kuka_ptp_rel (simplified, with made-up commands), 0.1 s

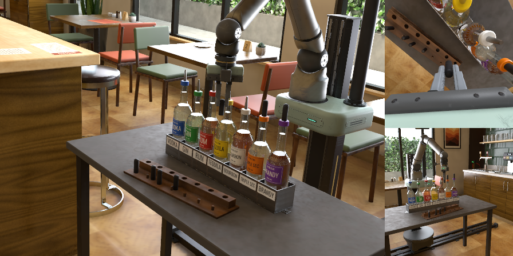R joints -6 30 5 94 -3 55 -41, 577 89 312, 0 0 -100, -79 61 0, 16. Torso joints 588. Base. Camera 1641 1233 749, -60 -73 -32, -78 62 6

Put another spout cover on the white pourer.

PTP_REL {A1 -0.07, A2 -2.95, A3 0.23, A4 1.24, A5 0.21, A6 1.71, A7 0.22}
GRIP(0.2)
